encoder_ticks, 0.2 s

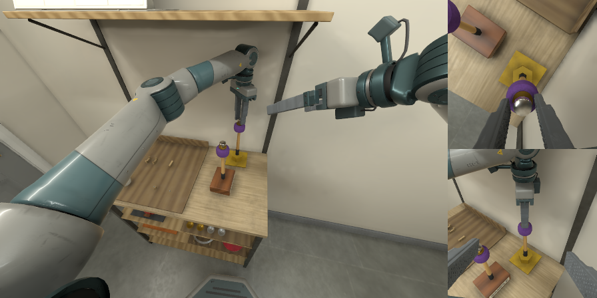R joints 83 48 -43 140 -106 89 62, 538 -140 1302, 67 45 -59, 47 -87 -14, 128. L joints 94 1 -80 49 -94 100 171, 753 -3 1121, 0 0 -100, 83 56 0, 36. Torso joints 777. Base. Camera 139 7 1507, 72 8 -69, 11 -99 0
2992,2591,1555,3643,846,3061,2757,128,3114,2065,1141,2601,975,3189,3996,36,777,0,0,2048

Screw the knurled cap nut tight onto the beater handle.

2992,2591,1555,3643,846,3061,2757,128,3115,2065,1138,2602,977,3188,3878,0,777,0,0,2048
